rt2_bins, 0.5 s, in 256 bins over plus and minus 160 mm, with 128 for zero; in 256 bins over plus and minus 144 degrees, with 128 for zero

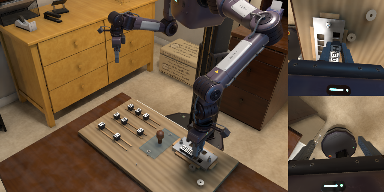R 418 -146 892, 0 0 -100, -34 -94 0, 110. L 319 594 843, 0 0 -100, 89 45 0, 25. Base. Camera 778 1218 1656, -28 -75 -60, -94 35 1

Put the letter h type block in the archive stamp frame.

0 128 128 128 128 128 128 0 129 128 120 128 128 128 211 128 128 128
